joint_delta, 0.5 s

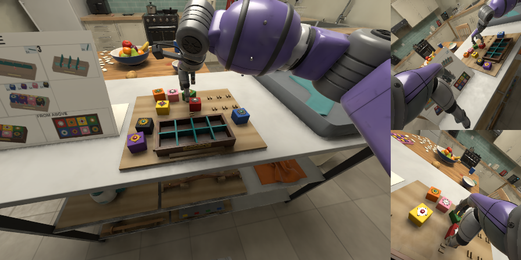R joints 132 29 -85 95 61 -81 67, 625 -50 90, 1 1 -100, 100 1 1, 64, tips 15 7 124, 24 86 126, 7 86 125, -10 40 66. L joints 153 89 -62 112 112 -102 7, 363 363 274, 0 0 -100, -91 42 0, 96, tips 15 12 123, 21 -106 124, 4 -106 125, -13 -107 122. Torso joints 269. Base. Head -10 46. Camera 206 -13 332, 68 -12 -72, -17 -99 0

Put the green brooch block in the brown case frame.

R511412477350472417633500t500500500i500500500m500500500r500500500 L499501499501500501500500
